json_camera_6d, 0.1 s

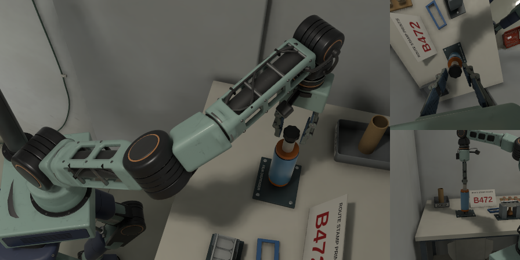R 216 3 1055, 1 57 82, -93 -30 21, 46. Base. Camera 1116, -1 -56 -83
{"arm": {"position": [0.216, 0.003, 1.055], "rotation": [-0.367, 0.767, -0.526, -0.930, -0.298, 0.214], "gripper": 0.046}, "base": [0.000, 0.000, 0.000]}

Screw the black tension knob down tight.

{"arm": {"position": [0.216, 0.003, 1.055], "rotation": [-0.493, 0.718, -0.492, -0.870, -0.402, 0.285], "gripper": 0.006}, "base": [0.000, 0.000, 0.000]}
